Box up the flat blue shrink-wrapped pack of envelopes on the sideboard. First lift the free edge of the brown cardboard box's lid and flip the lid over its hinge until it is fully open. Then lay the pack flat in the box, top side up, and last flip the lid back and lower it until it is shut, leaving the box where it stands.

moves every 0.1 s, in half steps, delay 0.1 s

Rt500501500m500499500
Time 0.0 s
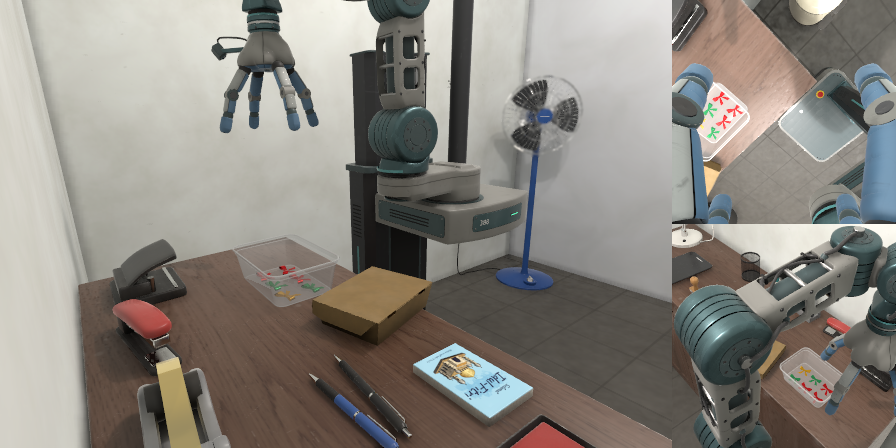C516 R465507458500600500583500555160t500407658i593500658m500593658r407500658e530450472

Rt500506500m500499499
Rt500527507m500489504
Rt500527506m500488504
Rt500527504m500487504
Rt500528501
Rt500527499m500495501
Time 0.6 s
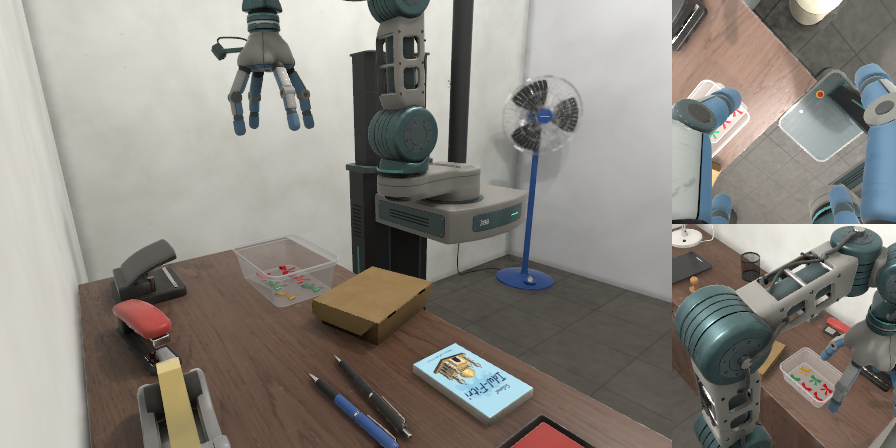C516 R465507458500600500583500555124t500438664i593500658m500581661r407500658e530450472

Rt500527497m500495501
Rt500526494m500496500
Rt500526492m500496500
Rt500524490m500497500
Rt500523488m500496500
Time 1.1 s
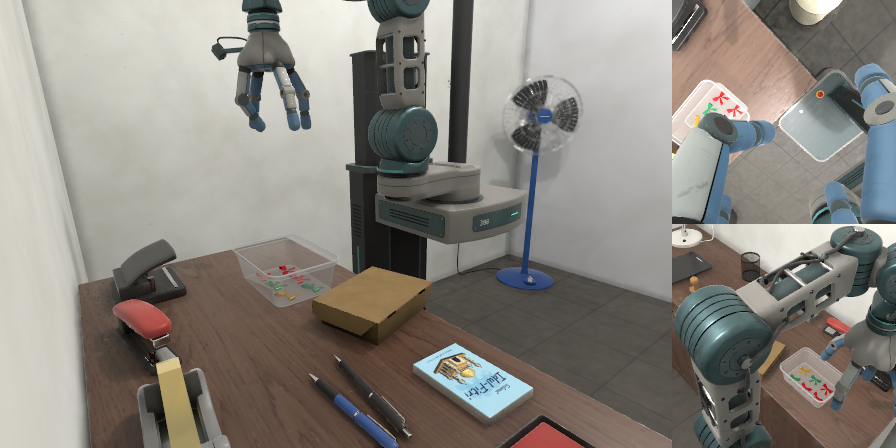C516 R465507458500600500583500555076t500480657i593500658m500574662r407500658e530450472

Rt500522486m500496500
Rt500520485m500496500
R499502494500496500500t500517487m500496500e495502468
R504506488500488500500t500515488m500496500e489506427
R512510481500482500500t500513489m500496499e489508420
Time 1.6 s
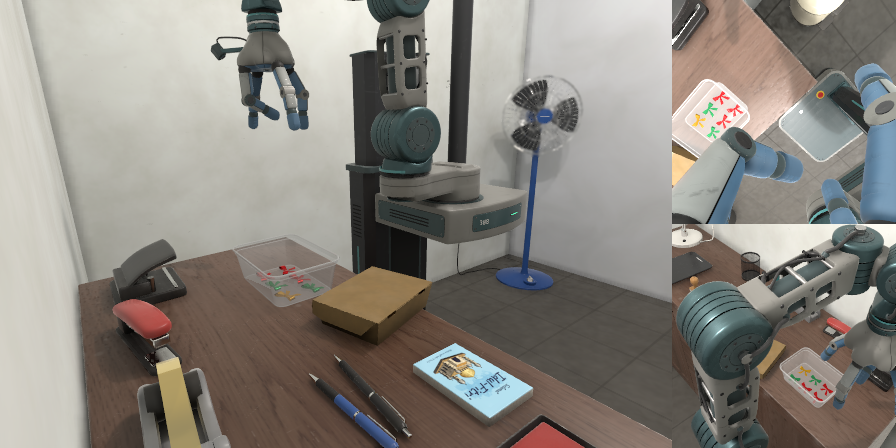C516 R465507457500600500582500557039t500511637i593500658m500569662r407500658e529451470

R512512481502480499500t500512489m500496499e497512441
R512514481503478501500t500511489m500496499e503512451
R519522465503464501500m500495499e511520442
R529530447502448499500m500495499e528528439
R534536440500438500500m500495499e543534448
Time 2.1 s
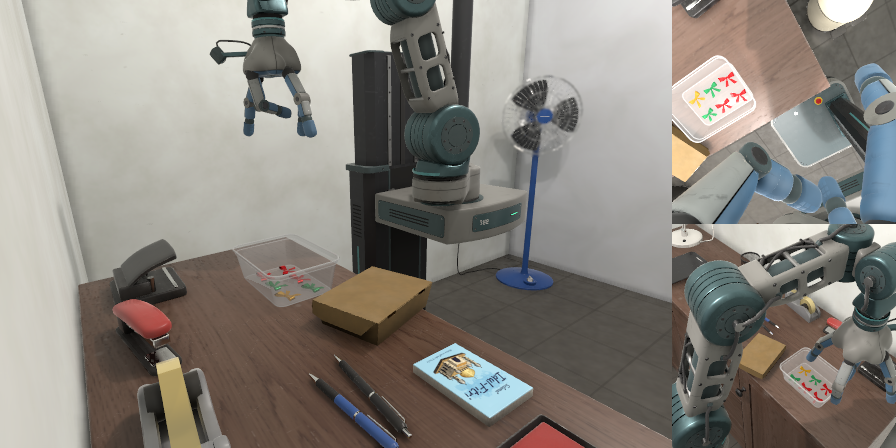C516 R469511450500600500564500577016t500528622i593500658m500563661r407500658e529454453

R535536439500434500500m500495499
R538538435498432501500m500495499
R538540428496432500500m500495499
R542544423495432499500m500495499
R542548419492432498500m500496499
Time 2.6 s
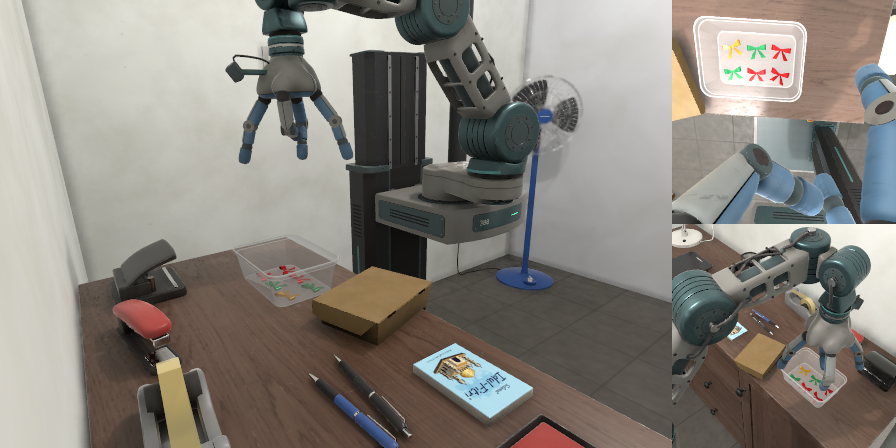C516 R479521432501600498508502600009t500528621i593500658m500556659r407500658e539464442

R544554415489434497500m500496498
R548558410485436495500
R549560407484440493500
R547562408480446491500
R547562408479450489500
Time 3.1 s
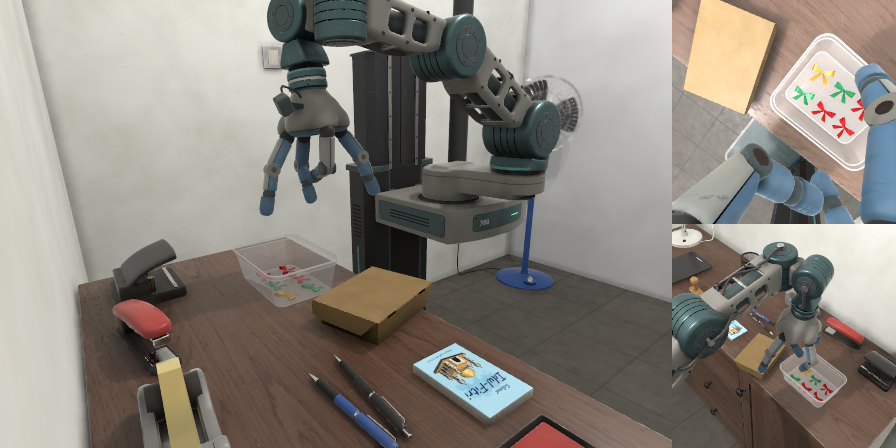C516 R492536408510599489451514586004t500528621i593500658m500551657r407500658e544481435

R547562411478456487500
R540554422481464488500
R529542440485472490500
R516524465490484495500
hold
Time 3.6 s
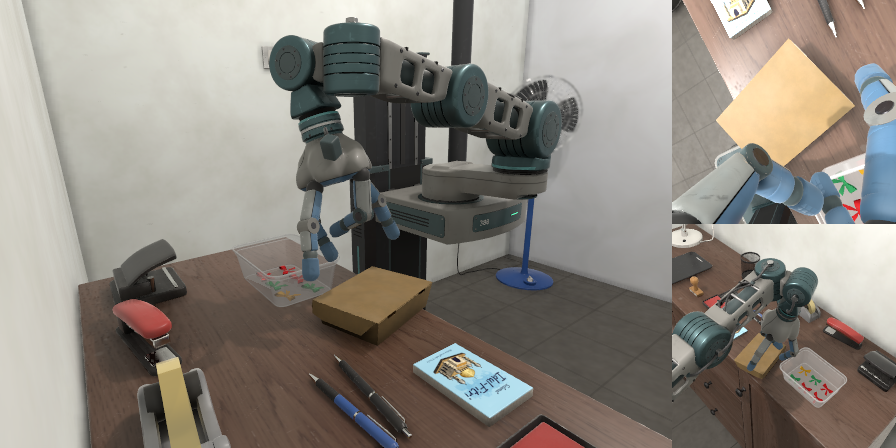C516 R503551388525595480427532560004t500528621i593500658m500551657r407500658e543501425

hold
hold
R500500500m500494500
Rm500494502
Rm500494502
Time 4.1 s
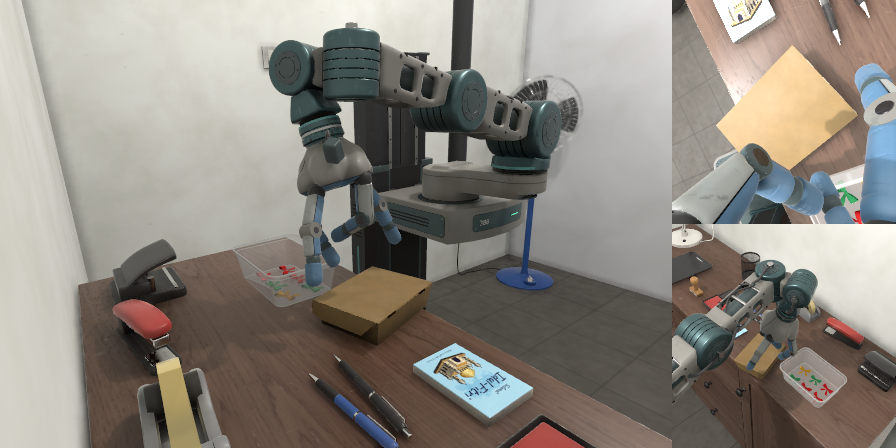C516 R503551388525594479427533560002t500528621i593500658m500549657r407500658e543502425

Rm500486497
Rm500486497
Rm500486497
Rm500486496
Rm500486495
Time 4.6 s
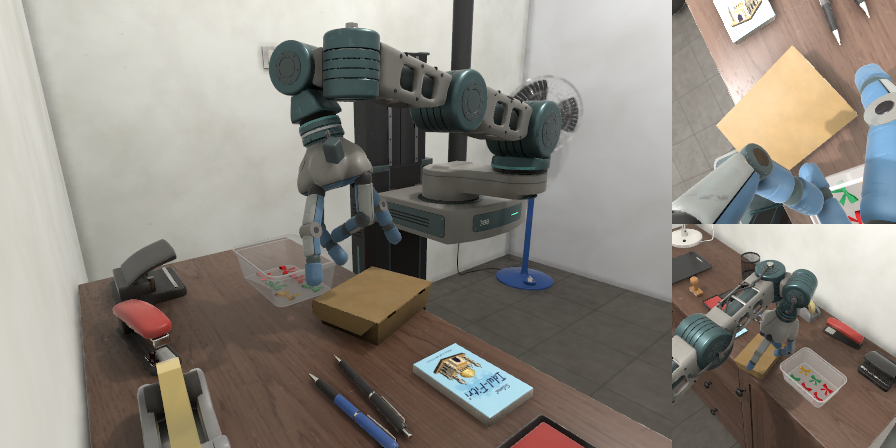C516 R503551388525594479427533560000t500528621i593500658m500531655r407500658e543502425

Rm500487495
Rm500487494
Rm500487494
Rm500487494
Rt500495509m500511504
Rt500484520m500514504
Rt500484520m500514504
Rt500485514m500509502
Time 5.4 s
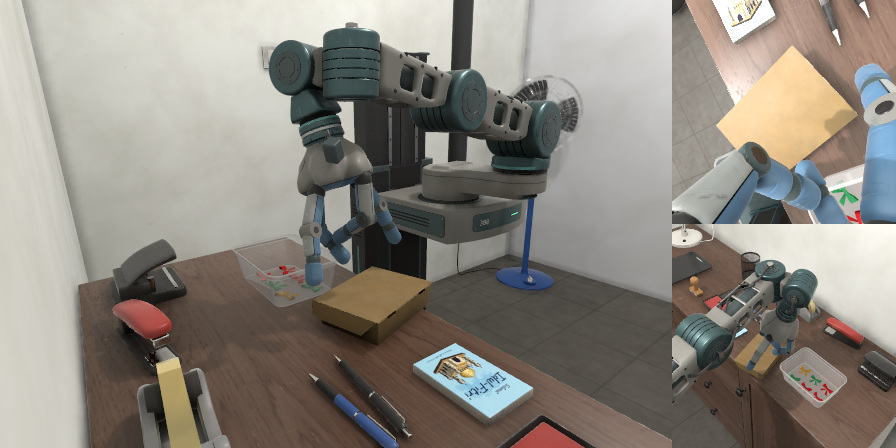C516 R503551388525594479427533560000t500523629i593500658m500532656r407500658e543502425

Rt500486509m500505501
Rt500487507
Rt500486507
Rt500486506
Rt500485506
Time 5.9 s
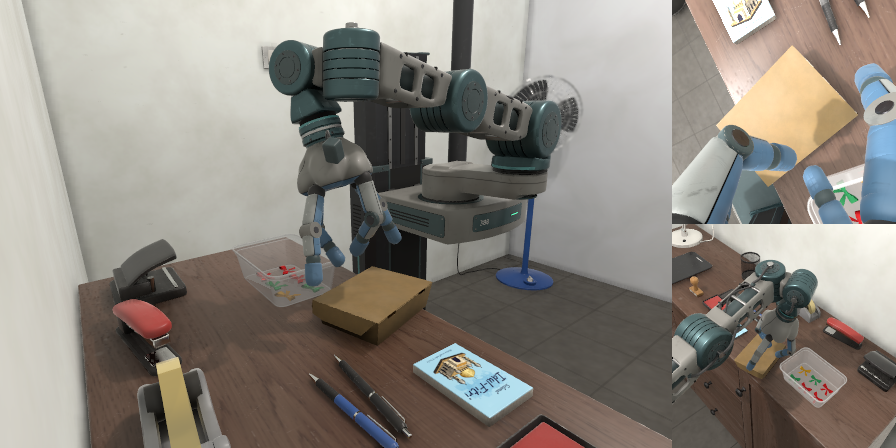C516 R503551388525594479427533560024t500498648i593500658m500541658r407500658e543502425

Rt500485505
Rt500484505
Rt500484504
Rt500484503
Rt500484502
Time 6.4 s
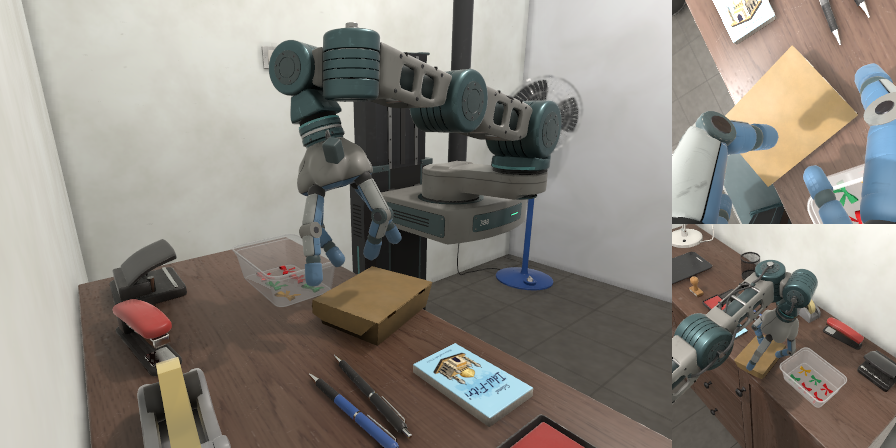C516 R503551388525594479427533560045t500477655i593500658m500541658r407500658e543502425

Rt500484501
Rt500488501
Rt500493500
hold
Rm500492500
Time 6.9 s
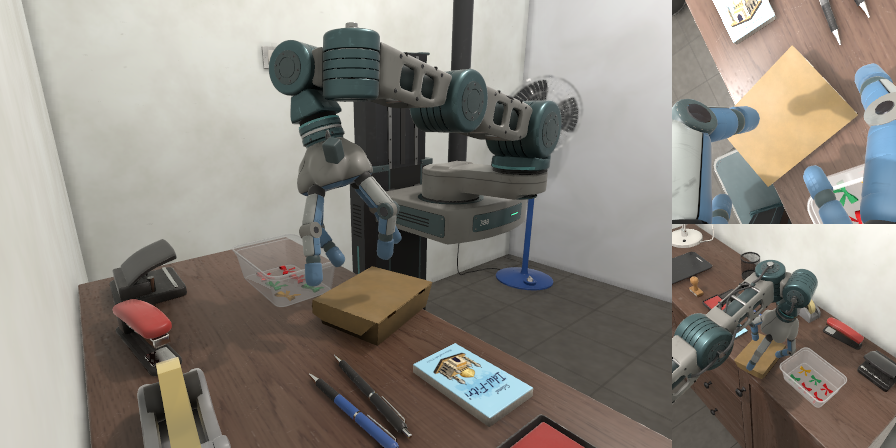C516 R503551388525594479427533560066t500456658i593500658m500541658r407500658e543502425

Rm500494502
Rm500486496
Rm500486496
Rm500486495
Rm500486494
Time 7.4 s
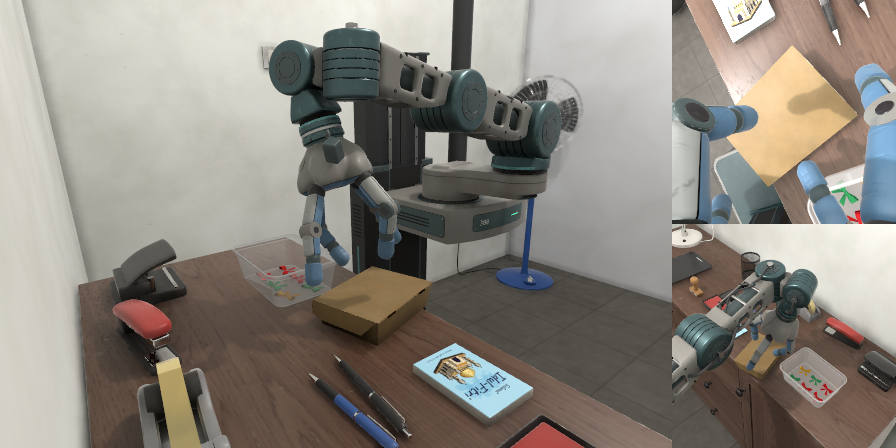C516 R503551388525594479427533560055t500455657i593500658m500529656r407500658e543502425

Rm500487494
Rm500487493
Rm500488493
Rm500488492
Rm500488492
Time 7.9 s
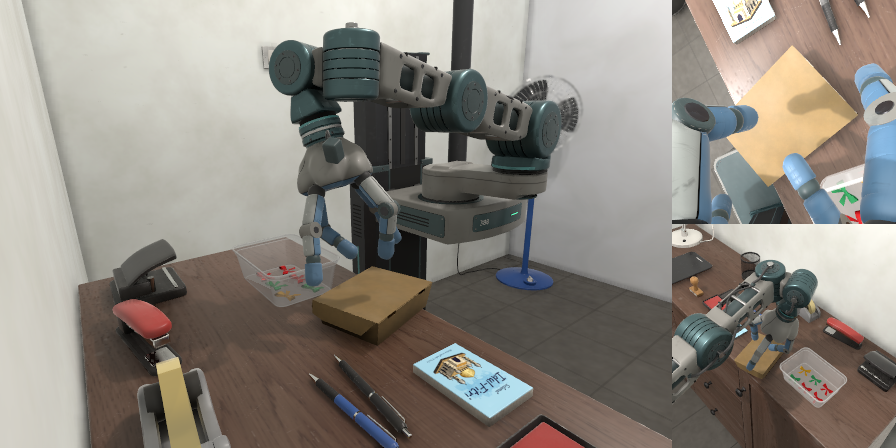C516 R503551388525594479427533560035t500455657i593500658m500509647r407500658e543502425

Rm500489491
Rm500489491
Rm500490490
Rm500490490
Rm500491490
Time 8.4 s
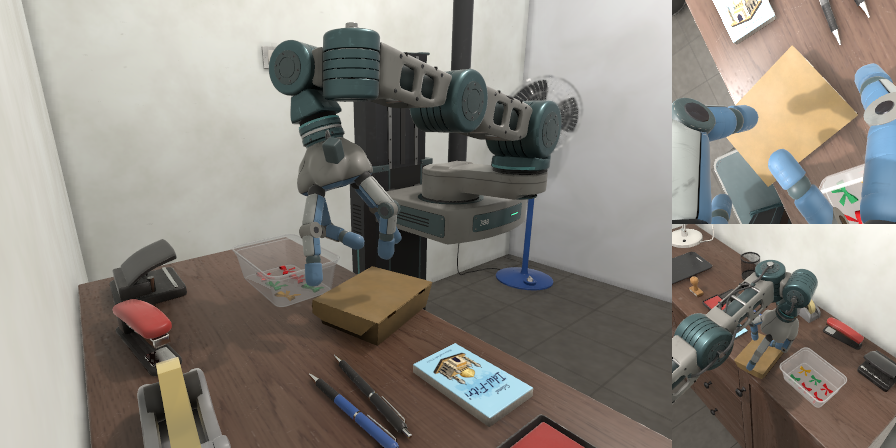C516 R503551388525594479427533560019t500455657i593500658m500493634r407500658e543502425

Rm500491489
Rm500492489
Rt500506500m500493489
Rt500508504m500493489
Rt500509503m500494488
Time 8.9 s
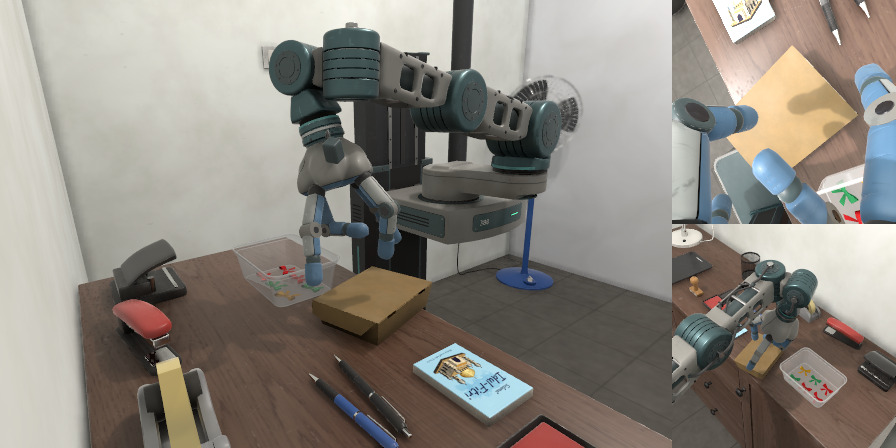C516 R503551388525594479427533560007t500456657i593500658m500482620r407500658e543502425

Rt500519496m500496490
Rt500525491m500498492
Rt500524490m500499493
Rt500521489m500500494
Rt500519489m500500494
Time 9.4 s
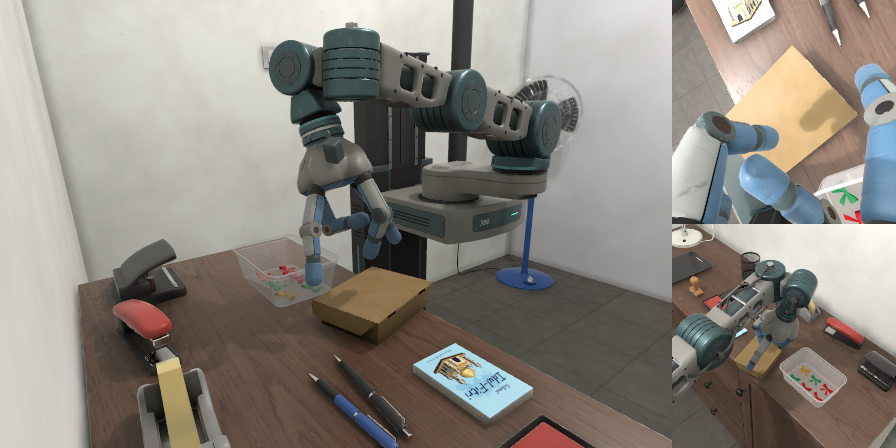C516 R503551388525594479427533560000t500484653i593500658m500476606r407500658e543502425

Rt500517490m500500495
Rt500515491m500500495
Rt500514491
Rt500513490
Rt500513490
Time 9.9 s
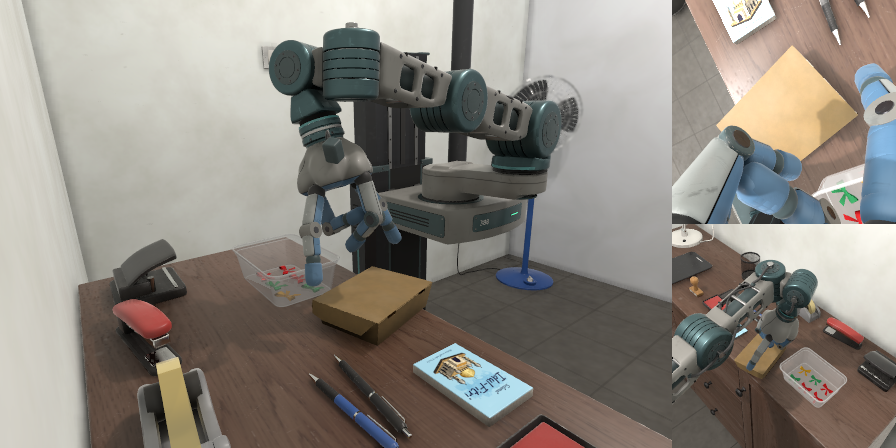C516 R503551388525594479427533560000t500509638i593500658m500476599r407500658e543502425

R500500500501500502500t500512489
R497510502509500511500t500512489
R495524503519500524500t500512488
R497544502519500524500t500511489
R498558501514500515500
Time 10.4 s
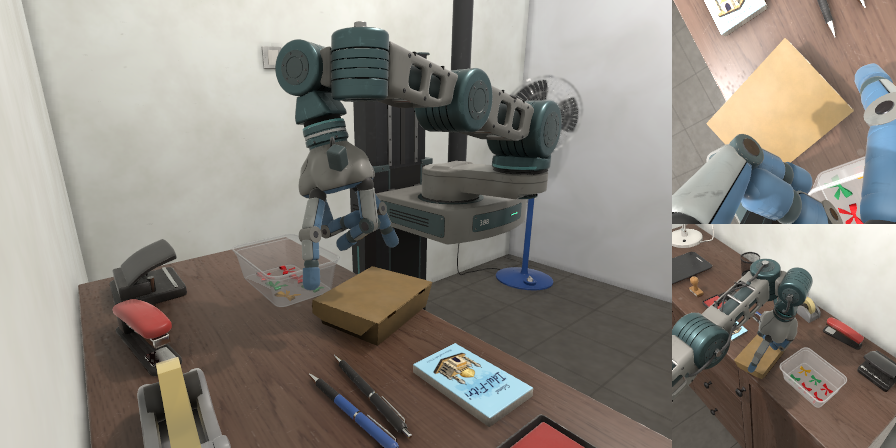C516 R502553388517597485425523562000t500519631i593500658m500480597r407500658e546501424

R497554502m500496500
R500542500
R500524500m500496500
Rm500496500
hold
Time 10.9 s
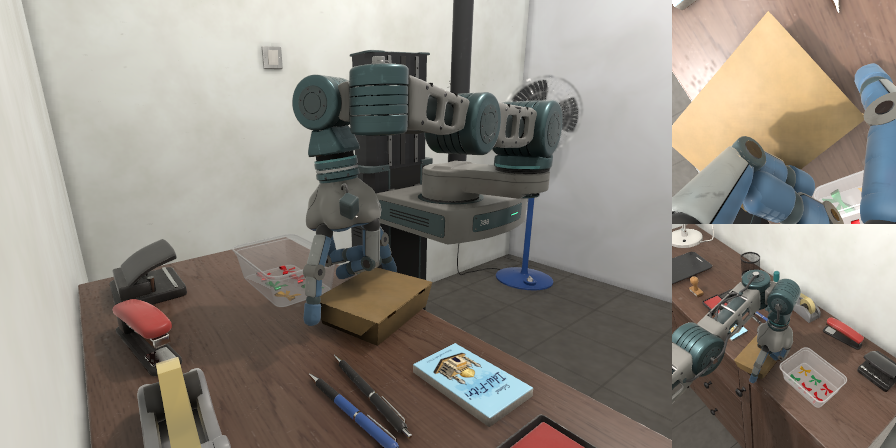C516 R501565389511599491424514563000t500521629i593500658m500481596r407500658e548511422

Rm500495499
Ri501500498r499500498
Ri497500500r503500500
Ri495500501r505500501
Ri491500502r509500502
Ri491500502r509500502
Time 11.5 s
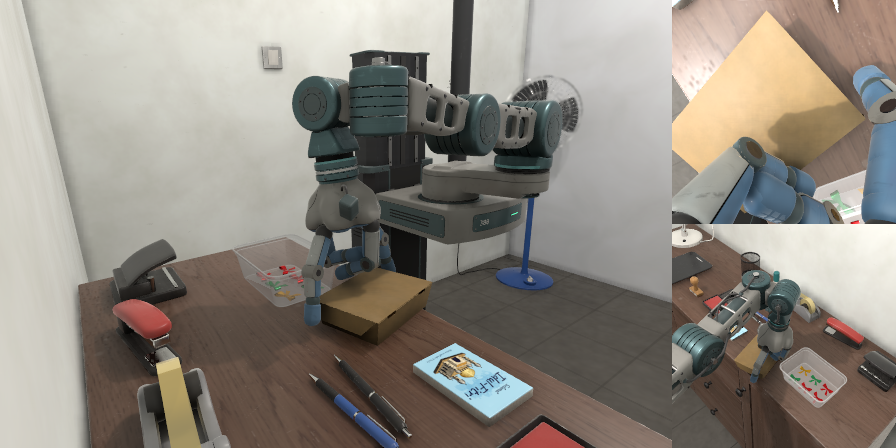C516 R501565389511599491424514563000t500521628i589500658m500482596r411500658e548511422

Ri492500502r508500502
Ri493500501r507500501
Ri493500501r507500501
hold
Ri493500500r507500500
Ri492500501r508500501
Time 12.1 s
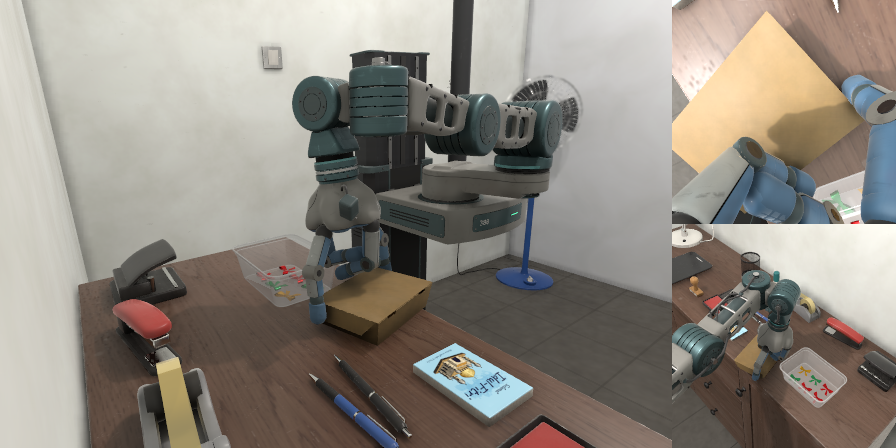C516 R501565389511599491424514563000t500521628i581500659m500482596r419500659e548511422

hold
hold
R502490499507500508500
R502482499513500518500e535472500
R507472496521500527500
R507466496527500533500
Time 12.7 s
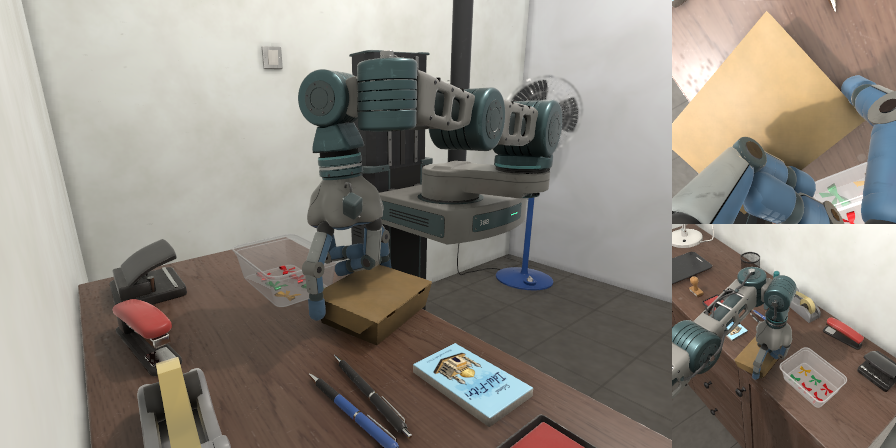C516 R501563389505600496423507563000t500521628i580500659m500482596r420500659e551508422

R508466490531500535500
R512466488532500537500
R516466488530500538500e554430474
R518468487530500538500e547430469
R520470486530500538500e536450455
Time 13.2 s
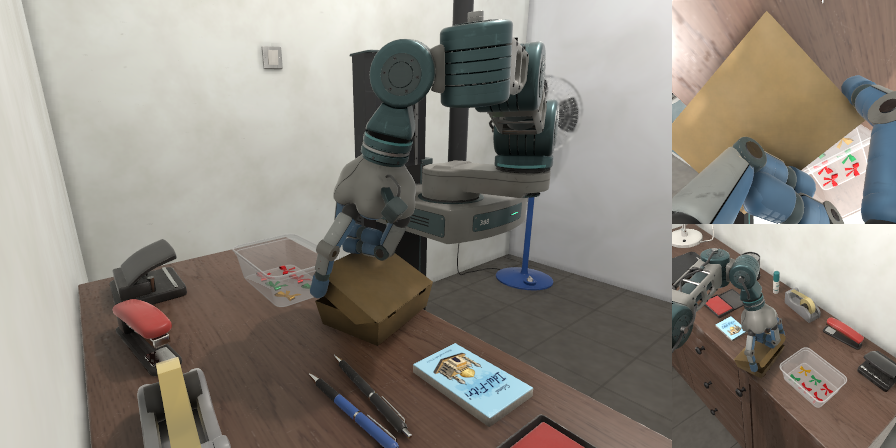C516 R503554387475594521427467560000t500521628i580500659m500482596r420500659e564492416

R517474482532500537500e524470446
R515478486526500531500e512482451
R511486491518500522500e499478468
R505492497512500512500e493480485
R501496502505500504500e496492493
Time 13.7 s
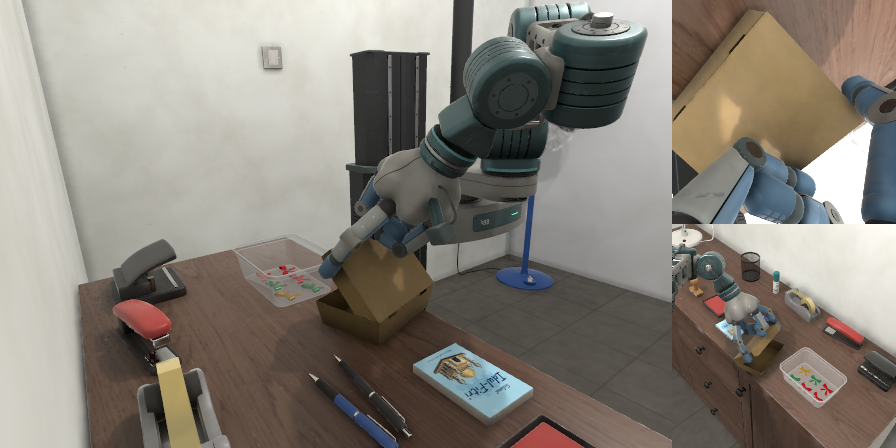C516 R507548384450576541442435549000t500521628i580500659m500482596r420500659e570483405

hold
R502500499
Ri497500502r503500502
Ri507500499r493500499
Ri509500498r491500498
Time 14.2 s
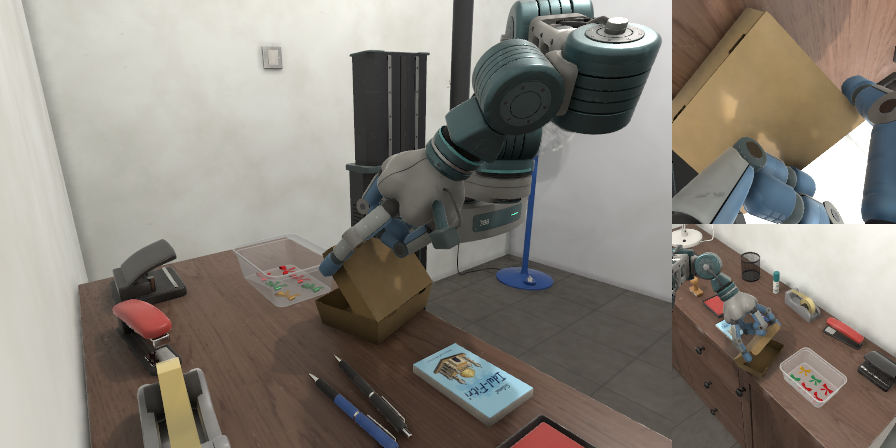C516 R507547384449574543443433547000t500521628i580500659m500482596r420500659e569482404

Ri513500496r487500496
hold
Ri508500498r492500498
Ri506500498r494500498
Ri506500498r495500498
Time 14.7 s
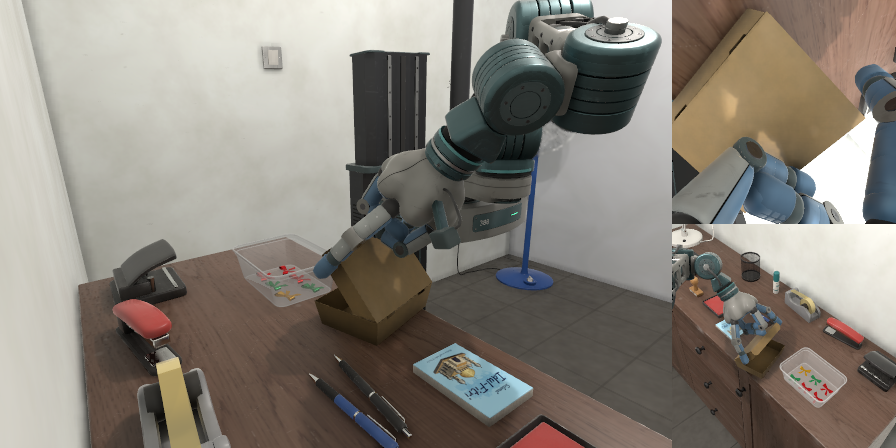C516 R507547384449574543443433548000t500521628i595500656m500482596r406500656e569482404

Ri506500498r494500498
Ri505500498
Ri505500498r496500498
Ri505500498r495500498
hold
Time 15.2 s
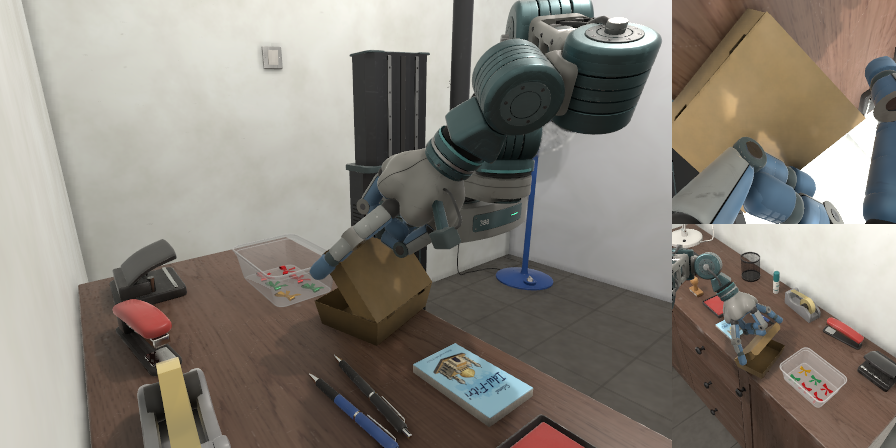C516 R507547384449574543443433547000t500521628i602500653m500482596r399500653e569482404

R500500500499500498500m500495499
R497496502490500487500e490466527
R494492506477500474500
R489488509466500460500
R491488508459500452500
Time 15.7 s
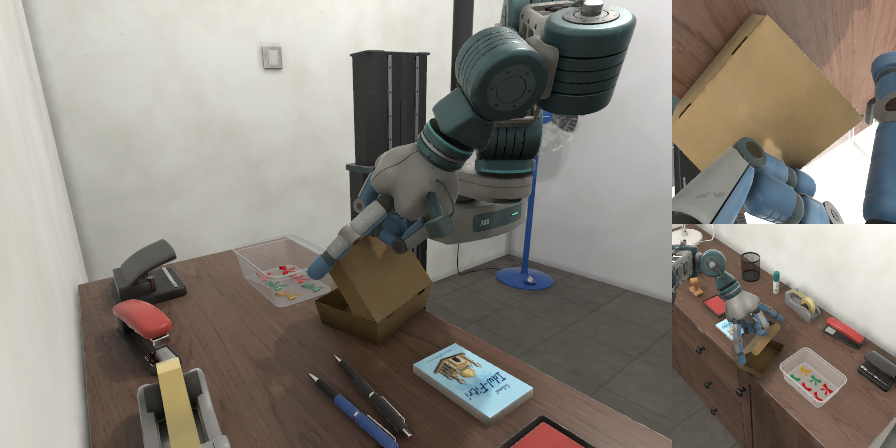C516 R506547384456582537437442552000t500522628i605500651m500482596r395500652e568476409

R491488508460500454500
R491488508464500459500
R491490505467500461500
R490494506469500465500
R489496509472500470500
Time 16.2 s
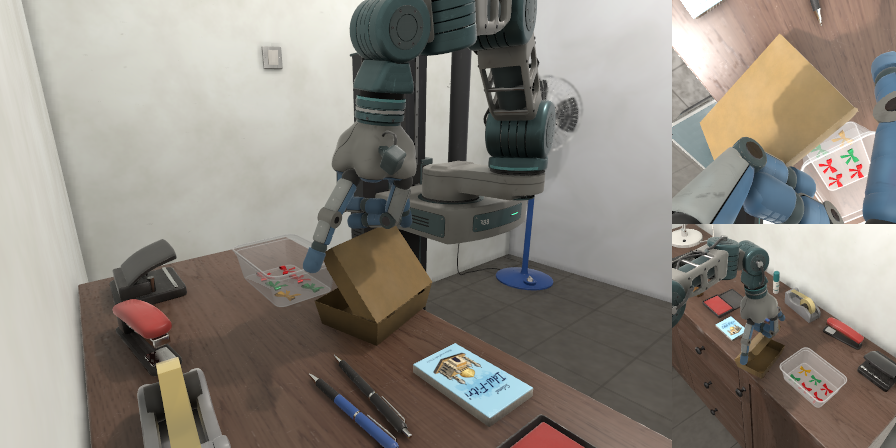C516 R505545385492599508424489564000t500522628i605500651m500482596r395500652e561470429

R492498510475500471500
R492502507470500466500
R492504507461500456500
R494504509456500447500
R492506510454500444500
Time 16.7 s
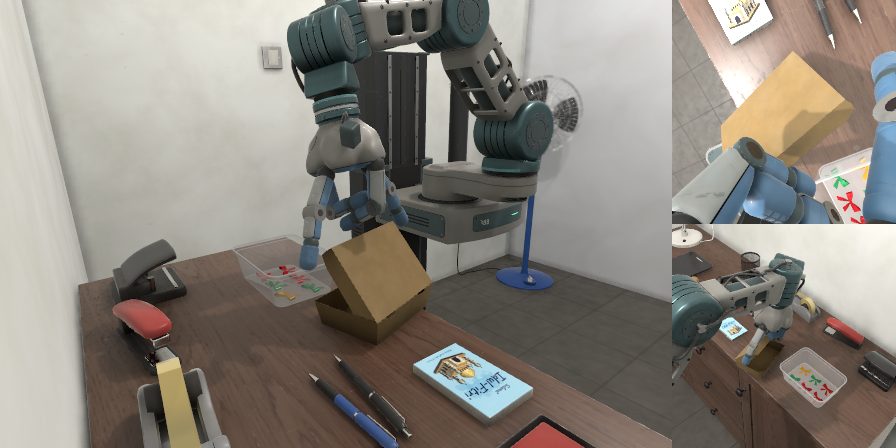C516 R504545386520596483425526561000t500522628i605500651m500482596r395500652e542468439

R492510507453500442500e346520532
R494510506453500442500e345534533
R494510506456500447500e357538535
R497508502464500456500e376532531
R497506502474502469500e408522525
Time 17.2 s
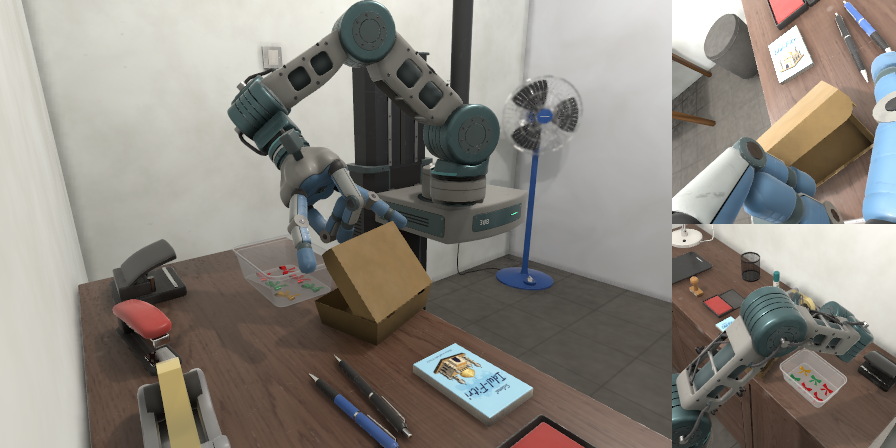C516 R504546386562560449454580538000t500522628i605500651m500482596r395500652e501474448

R498504504487502482500
hold
R502500499
hold
Ri488500506r512500506
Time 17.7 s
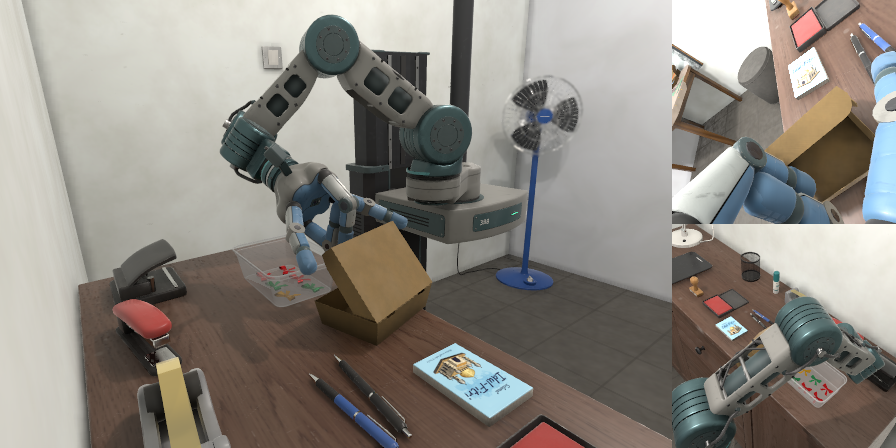C516 R504546386568548444463588531000t500522628i605500651m500482596r395500652e495476450

Ri492500504r508500504
Ri485500507r515500507
Ri485500506r515500506
Ri485500506r515500506
Ri485500505r515500505
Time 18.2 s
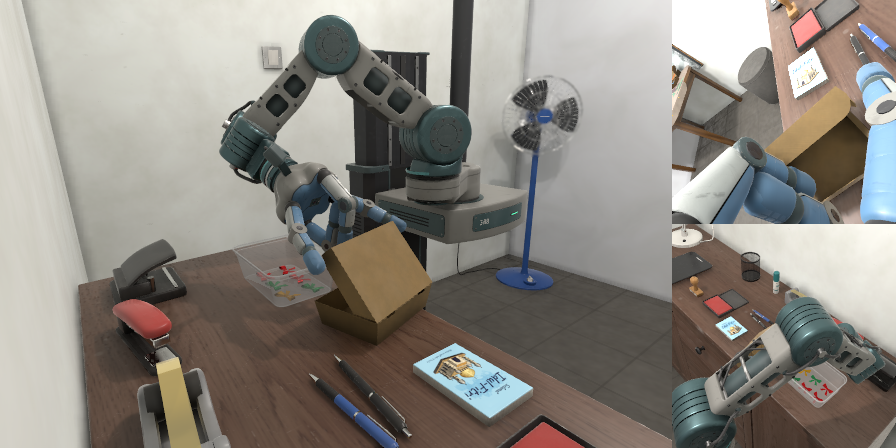C516 R504546386568548444463588531000t500522628i592500658m500482596r408500658e494476450

Ri484500504r516500504
Ri484500504r516500504
Ri484500503r516500503
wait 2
R505492497505500509500
R511482491513500518500e545450494
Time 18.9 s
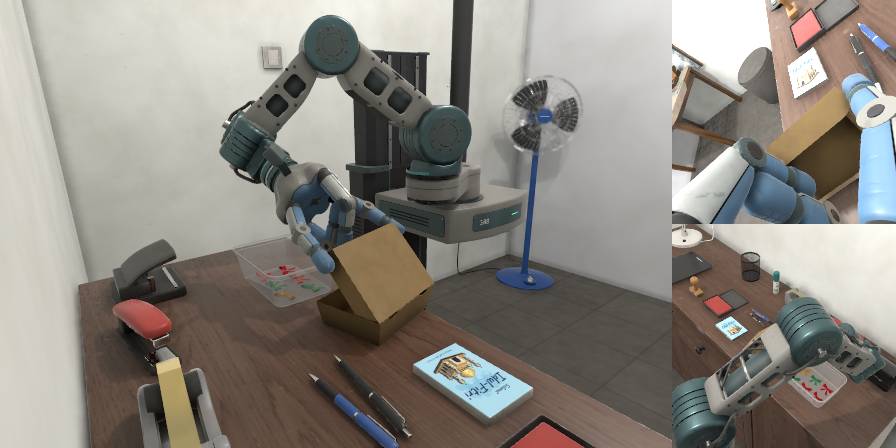C516 R504546386568548444463588531000t500522628i582500662m500482596r418500662e494476450

R523474484523500526500
R525474480529500532500
R531474474530500538500
R533476473530500538500
R533480473532500537500
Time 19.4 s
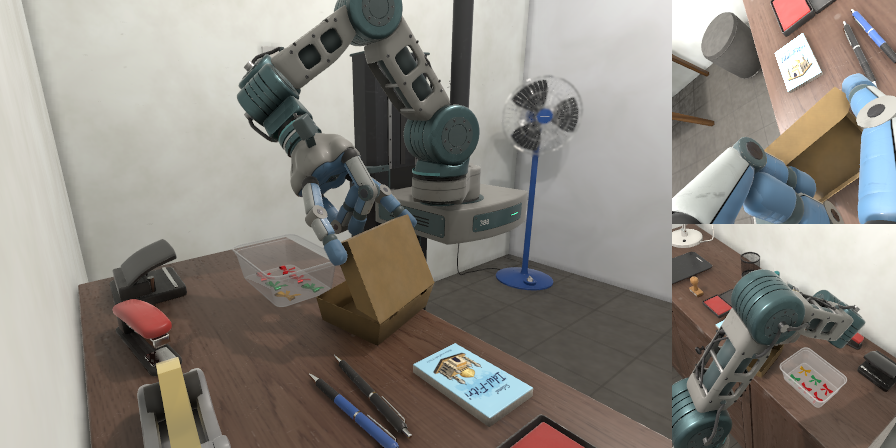C516 R509541382553573456444568547000t500522628i582500662m500482596r418500662e515462446

R532484471532500537500
R535488469533500539500
R535490469531500540500
R537496468531498540500
R535500469530498538500
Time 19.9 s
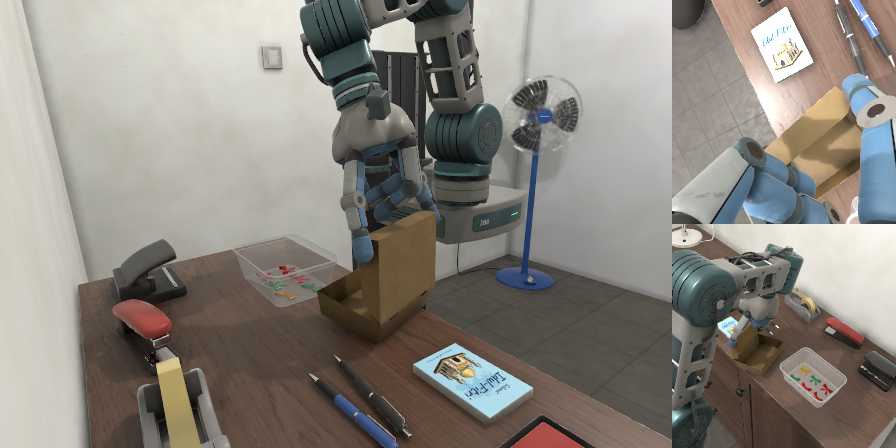C516 R517538375520596483426526562000t500522628i582500662m500482596r418500662e546455438

R529502475526500531500
R523502484519500524500
R511502491511500514500
hold
hold
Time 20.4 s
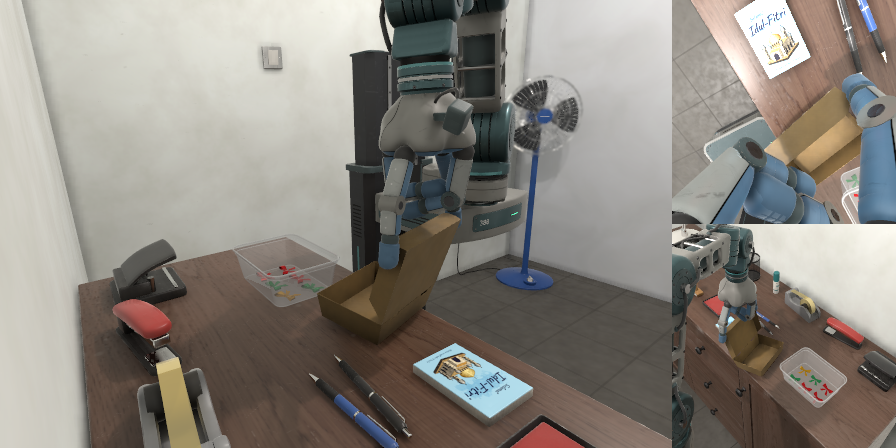C516 R523538371501600500423501564000t500522628i582500662m500482596r418500662e555456433

hold
R502502499
hold
hold
R500502500
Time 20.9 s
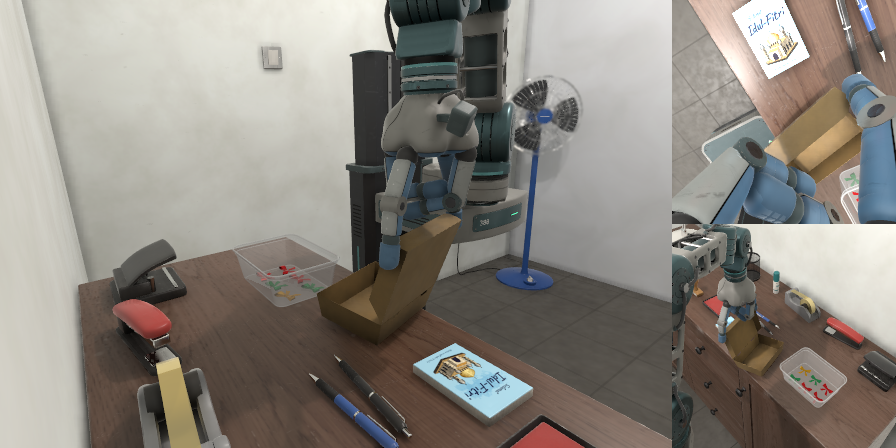C516 R523539371500600500423500564000t500522628i582500662m500482596r418500661e556456432

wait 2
Ri505500499r495500499
Ri508500498r492500498
Ri509500497r490500497
Ri510500496r490500496
Ri512500495r487500495
Ri513500494r486500493
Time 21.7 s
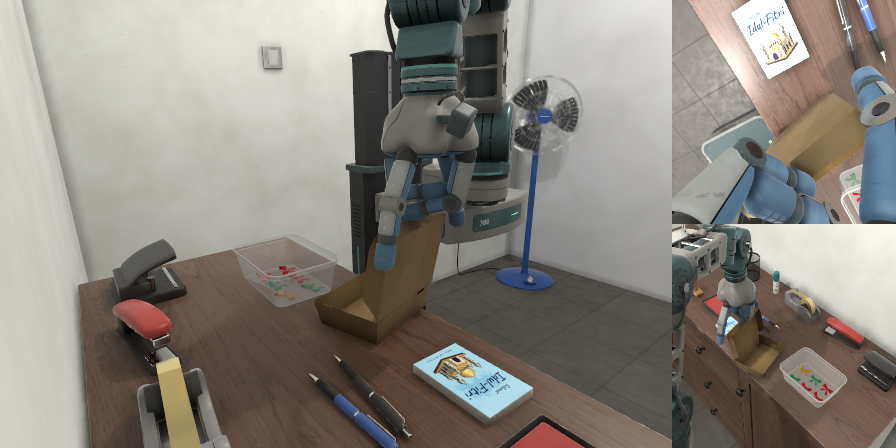C516 R523539371500600500423500564000t500522628i592500658m500482596r408500658e556456432

Ri512500494r489500494
hold
hold
hold
hold
R500498500
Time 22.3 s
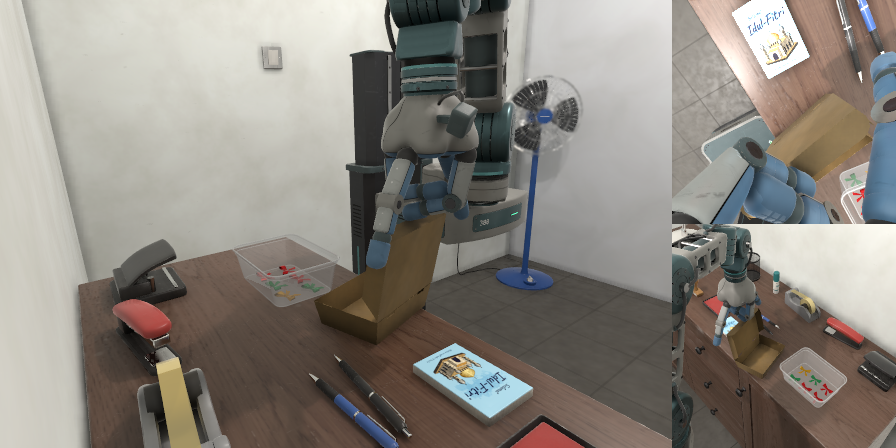C516 R523539371500600500423500564000t500522628i605500652m500482596r395500652e556456432

hold
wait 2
R485498514
R472498524
R479498520
R492500507
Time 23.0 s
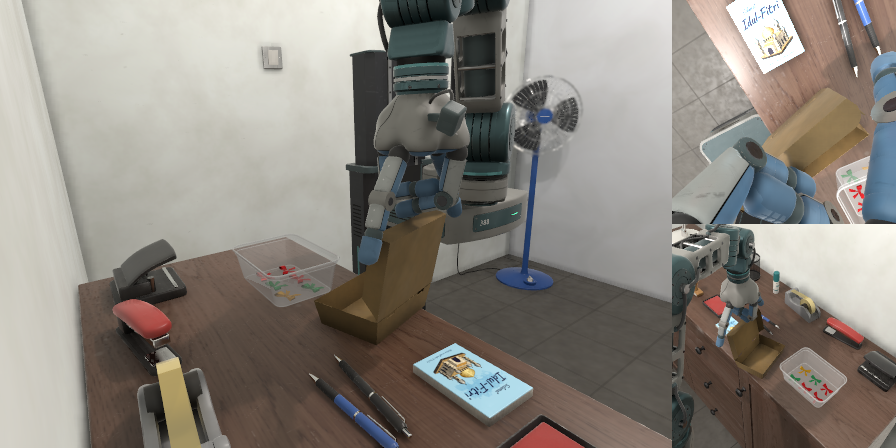C516 R520538373500600500423500564000t500522628i605500652m500482596r395500652e555456434

hold
hold
Ri494500503r508500504
Ri496500502r505500503
Ri485500507r515500507
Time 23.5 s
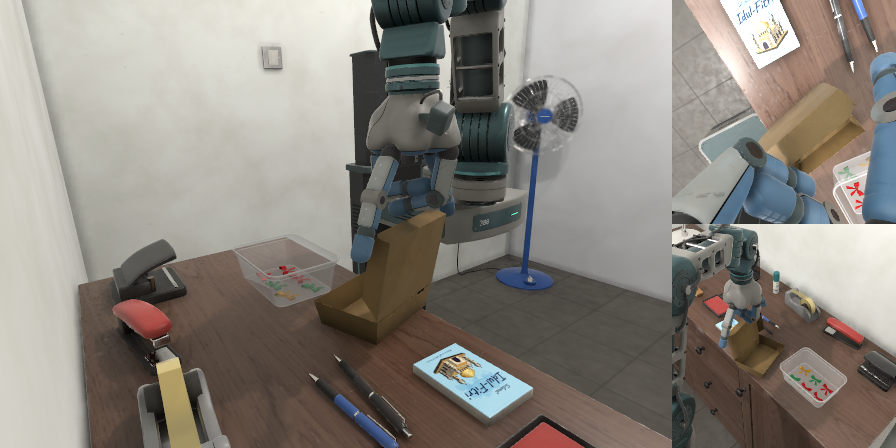C516 R519538374500600500423500564000t500522628i603500653m500482596r398500653e554456434

Ri485500506r515500506
Ri485500506r515500506
Ri485500505r515500505
Ri485500504r516500504
Ri484500504r516500504
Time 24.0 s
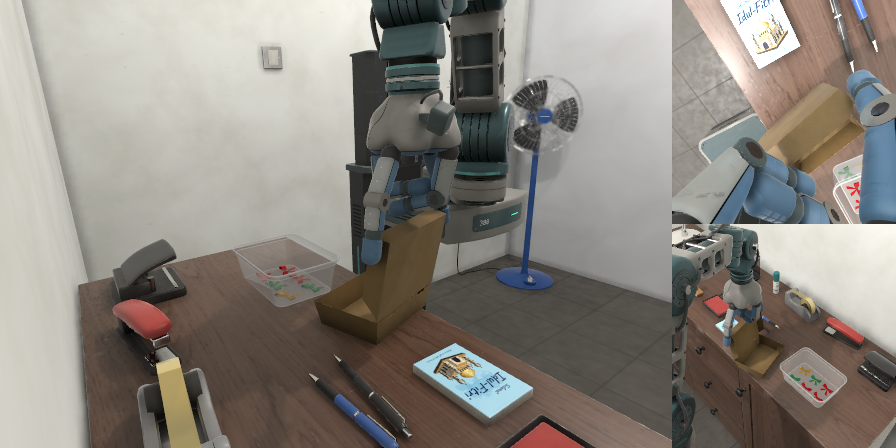C516 R519538374500600500423500564000t500522628i584500661m500482596r417500661e555456434

Ri484500503r516500503
Rr516500503
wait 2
R504500495503500505500
R509498492509500511500
R516500488512498516500
R520502486516500518500
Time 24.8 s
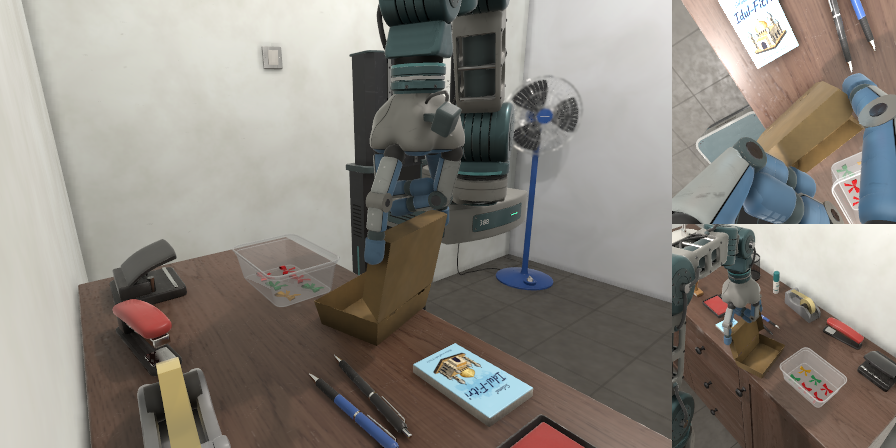C516 R520538373497600503423495564000t500522628i582500661m500482596r419500662e556456432

R518504487515500517500
R514504489511500514500
R507502496
R503500498
hold
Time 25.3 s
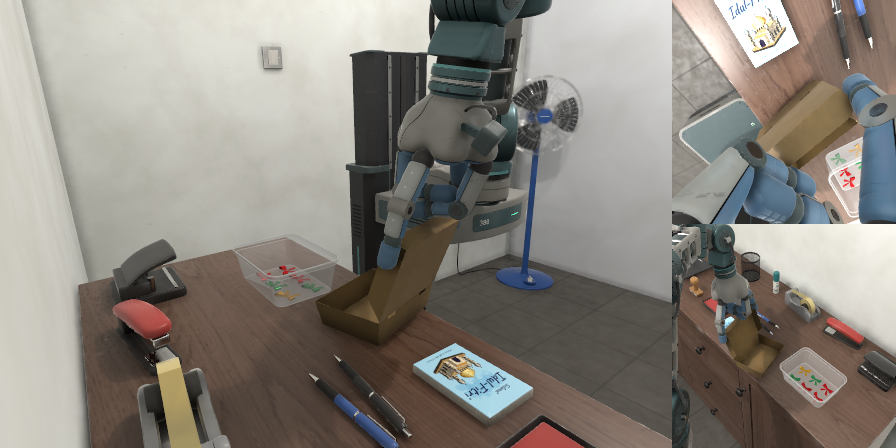C516 R523539371485598513424480562000t500522628i582500661m500482596r419500662e560459425

hold
Ri498500502r502500502
Ri507500498r493500498
Ri509500497r491500497
Ri514500494r485500494
